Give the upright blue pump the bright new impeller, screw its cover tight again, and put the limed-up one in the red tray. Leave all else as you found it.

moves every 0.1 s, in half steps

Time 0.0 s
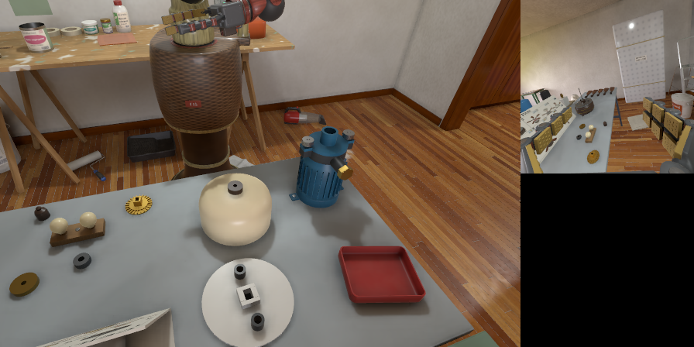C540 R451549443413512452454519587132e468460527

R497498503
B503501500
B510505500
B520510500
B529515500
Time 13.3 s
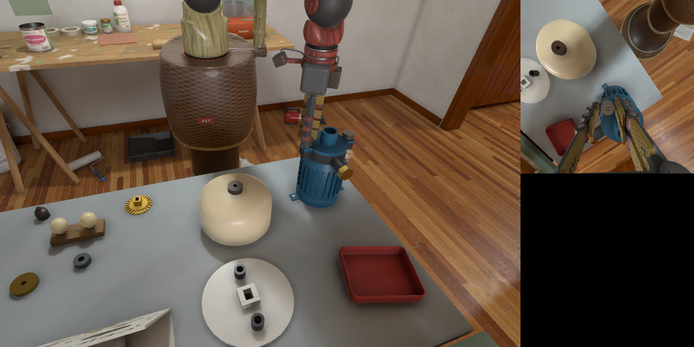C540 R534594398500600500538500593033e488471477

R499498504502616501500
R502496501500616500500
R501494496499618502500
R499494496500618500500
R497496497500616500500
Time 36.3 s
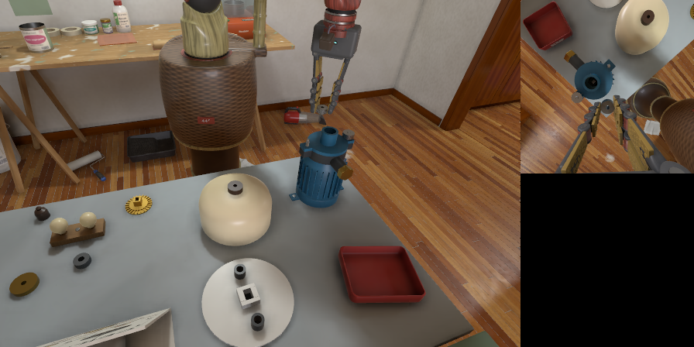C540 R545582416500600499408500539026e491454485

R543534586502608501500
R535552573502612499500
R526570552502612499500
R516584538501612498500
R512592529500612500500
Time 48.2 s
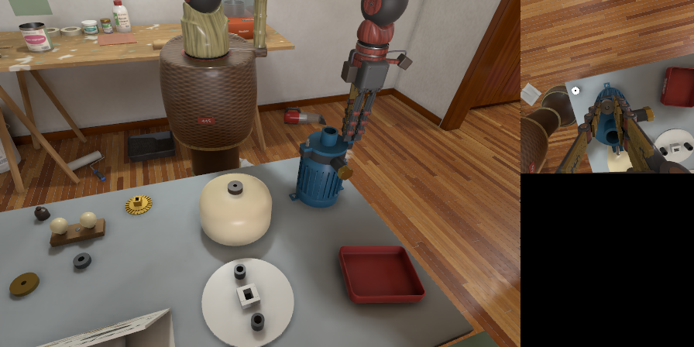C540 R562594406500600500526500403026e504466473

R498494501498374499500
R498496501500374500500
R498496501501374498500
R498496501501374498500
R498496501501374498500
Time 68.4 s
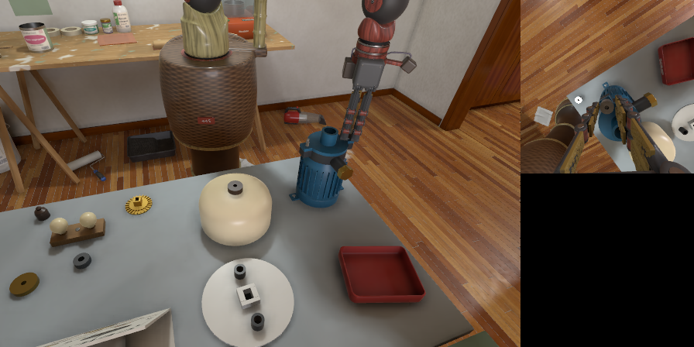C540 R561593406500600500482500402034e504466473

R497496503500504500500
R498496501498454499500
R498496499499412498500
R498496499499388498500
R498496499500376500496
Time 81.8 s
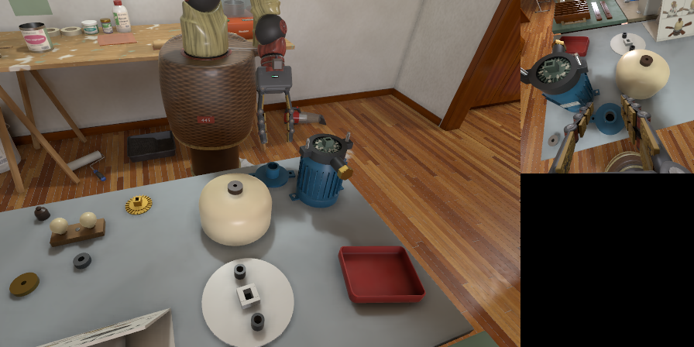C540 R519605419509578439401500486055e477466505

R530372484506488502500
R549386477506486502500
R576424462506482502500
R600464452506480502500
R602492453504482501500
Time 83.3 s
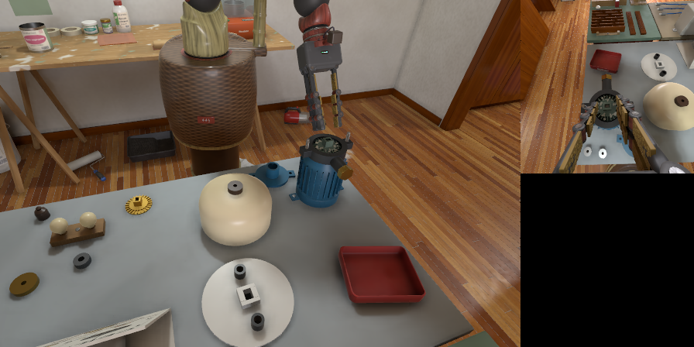C540 R547588406519582446406500467038e489450493

R504534487
R505542485
R503530488
R499516498
R498502501
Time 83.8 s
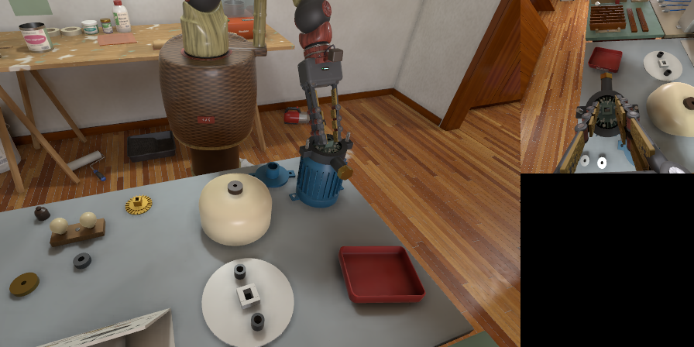C540 R548596402519581445405500467033e493456488

hold
R497500503500500500475
hold
R499500504
hold
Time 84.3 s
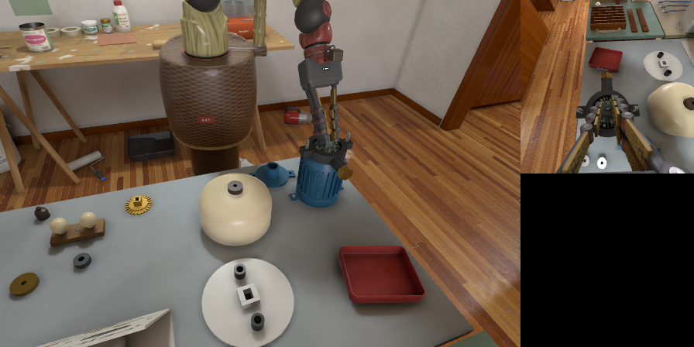C540 R548596402519581445406500467020e493456488

hold
hold
hold
hold
hold
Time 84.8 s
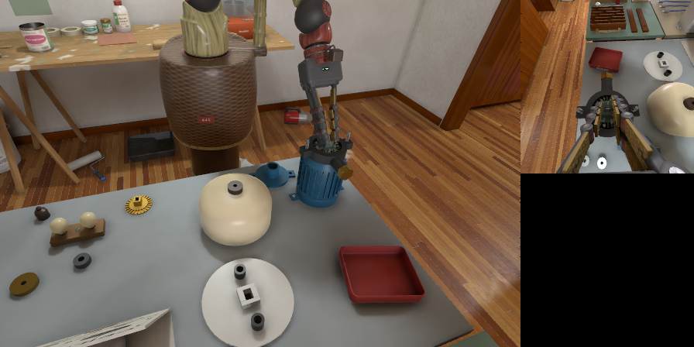C540 R548596402519581445406500467019e493456488

hold
R497488503
R497474503
R497456503
R498436499
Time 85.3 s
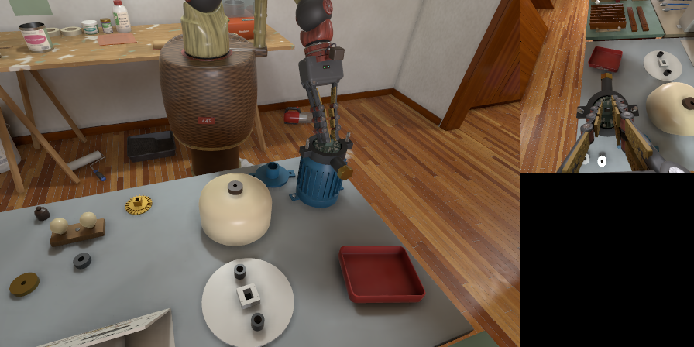C540 R548594402518582446406500467019e493454488

R506424479
R516416455498502499500
R528454419500506500500
R544498381500508500500
R548520366500508500500
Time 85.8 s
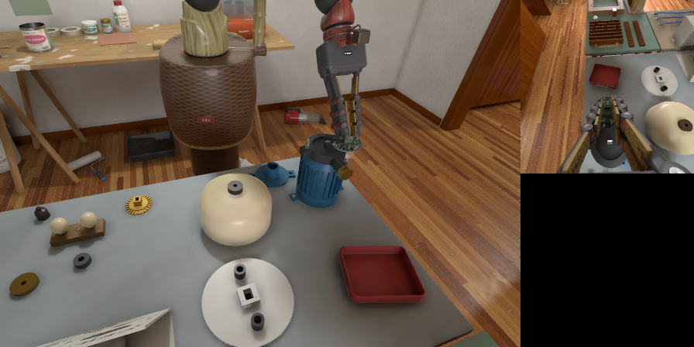C540 R555583383516582446404500471019e496449481

R545516369498508499500
R540522380498508499500
R534546391498508499500
R533572401496508499500
R532590407496506499500
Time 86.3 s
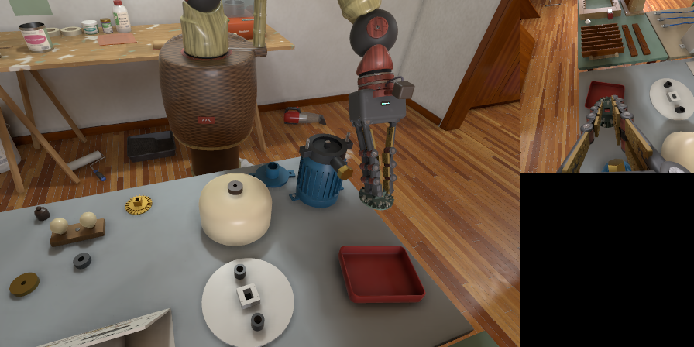C540 R565596354512582445402499478019e508468460

R529598415497506497500
R525598422
R519590443498504499500
R510580465
R504558487
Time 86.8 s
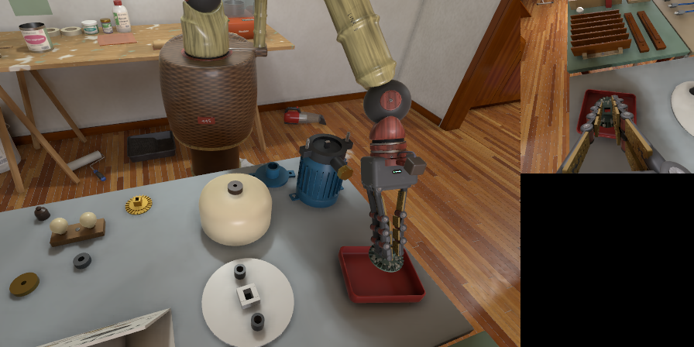C540 R571620337510582444402500482019e516494445

R498536499
R497514503
hold
hold
hold
hold
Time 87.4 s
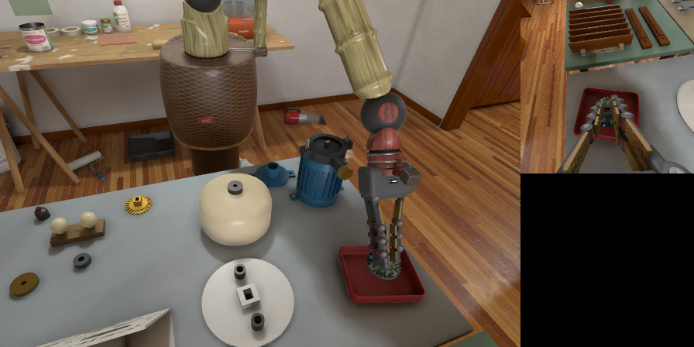C540 R571623337511582444402500481019e517498443

R496510505
R494524505
R494538507
R494542505
R495532503
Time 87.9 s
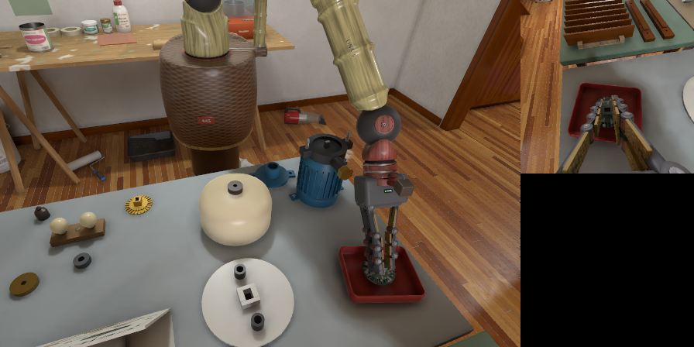C540 R571631337510582444402500481019e518504442

R497518503498500499519
R496506505
hold
hold
hold
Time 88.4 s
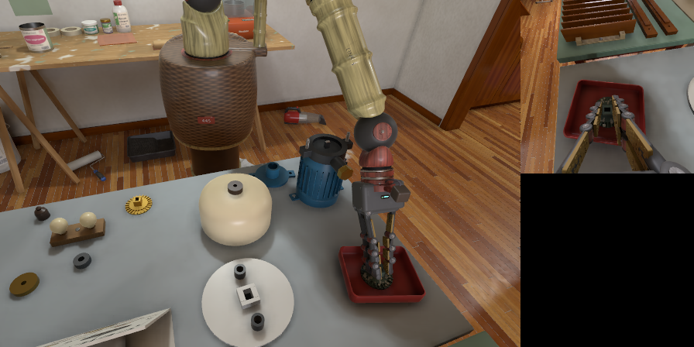C540 R571634337511582443402500481023e519506441

hold
hold
hold
hold
hold
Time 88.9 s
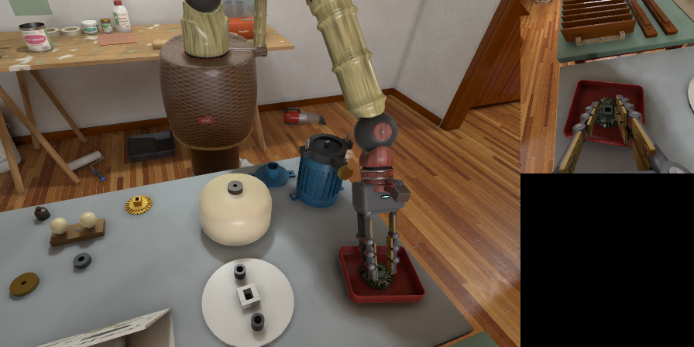C540 R571634337510582443402500482038e519506441

R497476503
R493448504501500498508
R476412510503506497500
R450400521507512498500
R417418534509520498500
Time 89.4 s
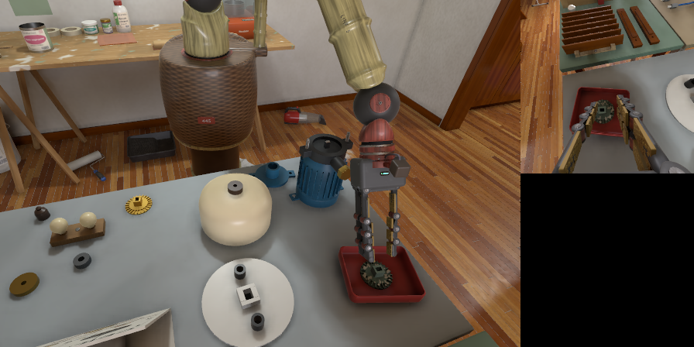C540 R564618339509583445401502487043e515493444

R389448542511526497500
R374472546513530498500
R372476545513532498500
R371478547513536500500
R373476548512538501500
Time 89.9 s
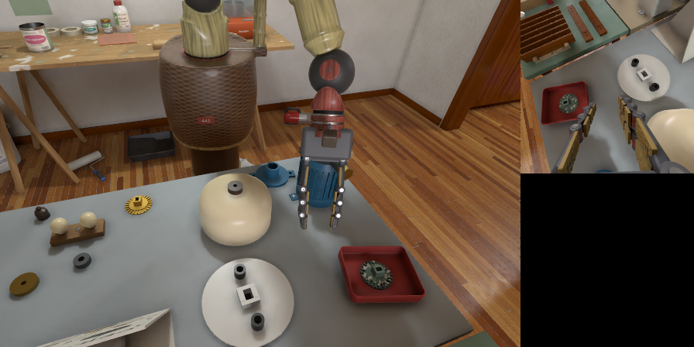C540 R533611351497588453401504515046e501476449

R373476550510540503500
R373476548510542503500
R371478547508544502500
R372482545507546504500
R371488547505546506500
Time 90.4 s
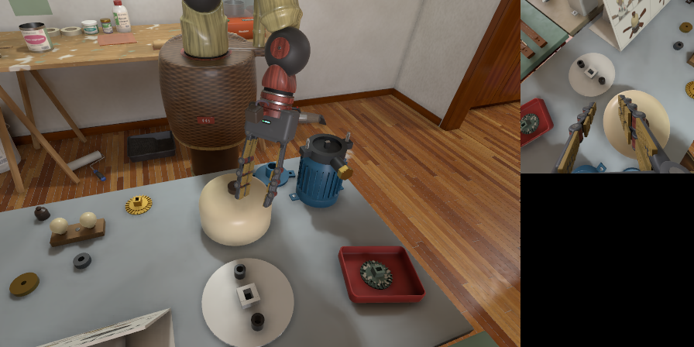C540 R501606362480591463413502550046e489465453

R373494548502546507500
R371498547500548508500
R372500545499548510500
R374508546497546510500
R374516546497546512500
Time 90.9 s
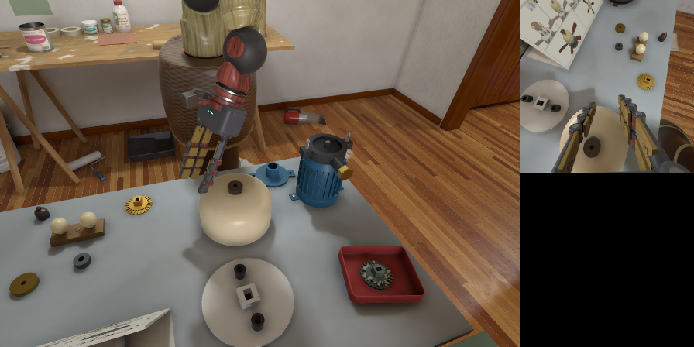C540 R469607374462589474440498580046e479462454

R376524547495546511500
R376530545493544510500
R378536545493542510500
R384538545495538511500
R408548535495532509500
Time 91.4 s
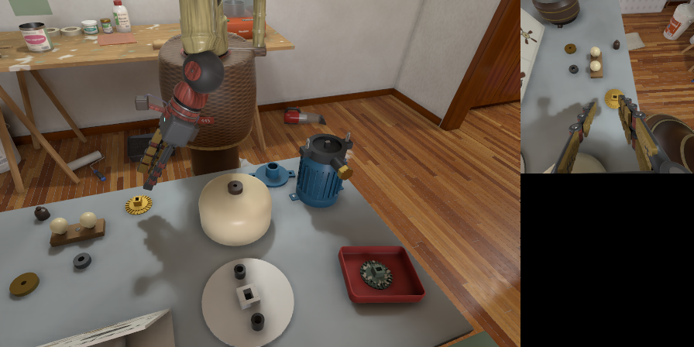C540 R439616384448584486473499596046e469467449

R436556525496522507500
R467548513496512505500
R485534508
R497514503
R499504504
